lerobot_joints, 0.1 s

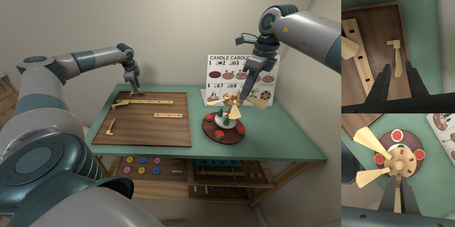R joints 101 -7 -86 55 -83 99 158, 669 124 233, 0 0 -100, 100 -10 0, 11. L joints 89 81 -93 83 -99 74 -51, 566 718 71, 22 15 -97, 79 56 26, 34. Torso joints 656. Base. Head 40 43. Camera 118 57 567, 56 47 -68, 64 -77 0
{"right_j1.pos": 101.4, "right_j2.pos": -6.5, "right_j3.pos": -85.6, "right_j4.pos": 55.0, "right_j5.pos": -82.5, "right_j6.pos": 98.9, "right_j7.pos": 158.2, "right_grip.pos": 9, "left_j1.pos": 88.8, "left_j2.pos": 81.0, "left_j3.pos": -92.8, "left_j4.pos": 83.2, "left_j5.pos": -99.2, "left_j6.pos": 73.7, "left_j7.pos": -50.9, "left_grip.pos": 26, "t1.pos": 656.3, "forward.pos": 0.0, "left.pos": 0.0, "turn_left.pos": 0.0, "pan.pos": 40.0, "tilt.pos": 42.9}

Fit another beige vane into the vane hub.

{"right_j1.pos": 100.3, "right_j2.pos": -6.2, "right_j3.pos": -86.1, "right_j4.pos": 56.0, "right_j5.pos": -83.0, "right_j6.pos": 98.0, "right_j7.pos": 158.5, "right_grip.pos": 0, "left_j1.pos": 85.7, "left_j2.pos": 79.2, "left_j3.pos": -93.8, "left_j4.pos": 80.4, "left_j5.pos": -99.3, "left_j6.pos": 70.0, "left_j7.pos": -51.3, "left_grip.pos": 26, "t1.pos": 656.3, "forward.pos": 0.0, "left.pos": 0.0, "turn_left.pos": 0.0, "pan.pos": 40.0, "tilt.pos": 42.9}
